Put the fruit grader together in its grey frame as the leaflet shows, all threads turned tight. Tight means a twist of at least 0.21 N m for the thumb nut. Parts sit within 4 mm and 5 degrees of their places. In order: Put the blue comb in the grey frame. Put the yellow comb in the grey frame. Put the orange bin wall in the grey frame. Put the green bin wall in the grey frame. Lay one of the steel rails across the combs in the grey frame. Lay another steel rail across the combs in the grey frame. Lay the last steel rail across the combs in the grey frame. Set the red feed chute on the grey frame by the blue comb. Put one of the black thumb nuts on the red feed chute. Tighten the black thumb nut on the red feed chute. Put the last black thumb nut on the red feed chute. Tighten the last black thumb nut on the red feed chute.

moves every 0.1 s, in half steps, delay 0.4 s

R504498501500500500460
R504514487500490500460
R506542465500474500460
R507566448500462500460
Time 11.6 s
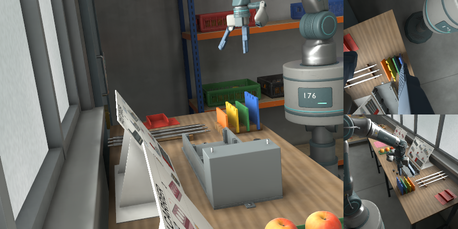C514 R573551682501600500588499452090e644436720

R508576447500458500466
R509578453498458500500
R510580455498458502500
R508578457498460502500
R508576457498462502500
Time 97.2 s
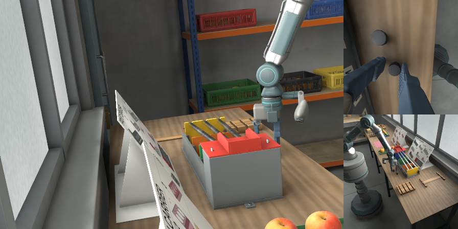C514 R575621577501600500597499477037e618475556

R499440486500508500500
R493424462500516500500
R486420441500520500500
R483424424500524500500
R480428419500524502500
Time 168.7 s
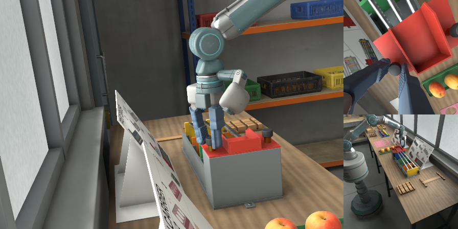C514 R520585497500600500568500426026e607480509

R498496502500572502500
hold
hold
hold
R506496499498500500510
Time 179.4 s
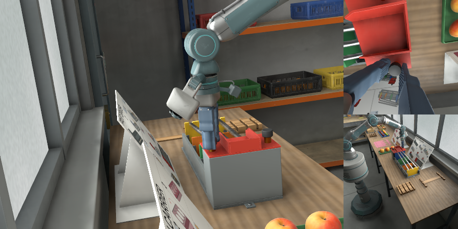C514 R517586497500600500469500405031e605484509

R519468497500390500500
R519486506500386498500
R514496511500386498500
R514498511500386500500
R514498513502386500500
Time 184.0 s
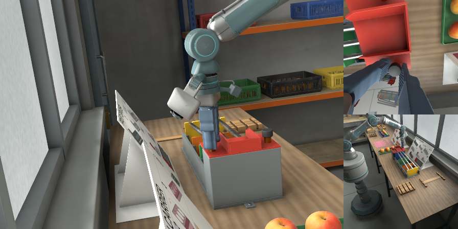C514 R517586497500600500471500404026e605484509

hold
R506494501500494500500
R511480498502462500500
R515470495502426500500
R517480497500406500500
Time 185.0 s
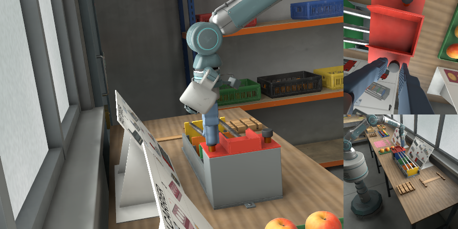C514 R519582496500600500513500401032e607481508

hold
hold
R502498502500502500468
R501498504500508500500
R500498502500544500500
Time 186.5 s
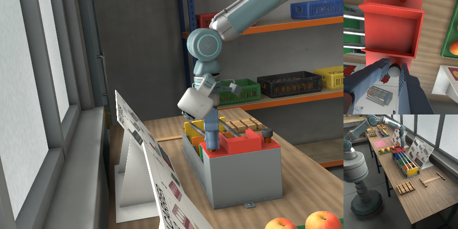C514 R519586497500600500496500400026e606482509

R496496499500554500500
R498496502500546500500
hold
hold
hold
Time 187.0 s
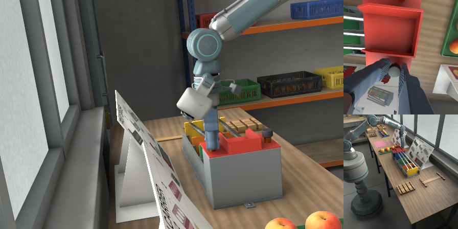C514 R519586497500600500490500401027e605483509

R504496501502502500510
R504496501502502500506
hold
hold
R504486501
R504464499
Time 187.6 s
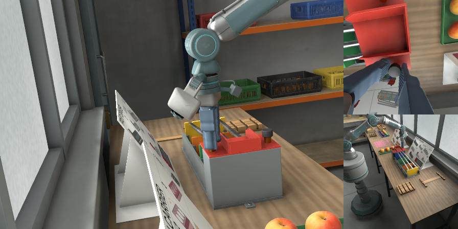C514 R518586497500600500470500405026e605484509

R508440499
R516428501
R533426506
R555424510
R572424515
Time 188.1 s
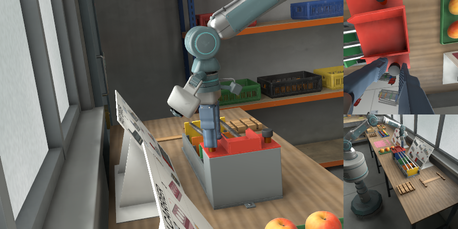C514 R518583496500600500470501405032e606482508

R581426515
R573440513
R559460511
R539480507
R520492504
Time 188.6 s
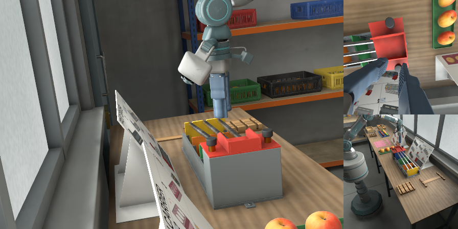C514 R528564498499600500470500405032e617467510

hold
hold
hold
hold
hold
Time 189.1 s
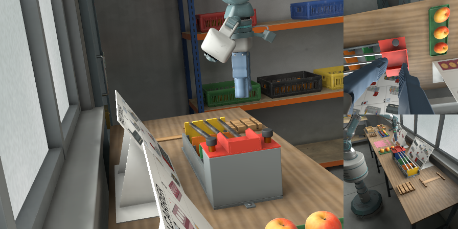C514 R540556500500600500470500405032e628456512

hold
hold
hold
hold
hold
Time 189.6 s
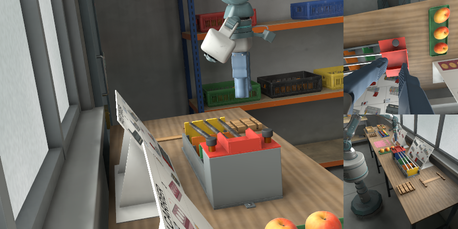C514 R540556500500600501470500405032e628456512

hold
hold
hold
hold
hold
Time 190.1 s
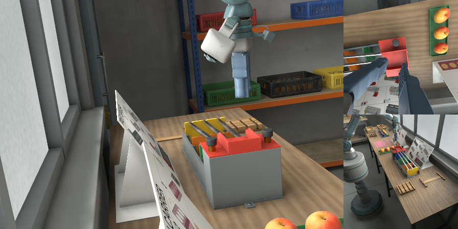C514 R540556500500600501470501405032e628456512

done
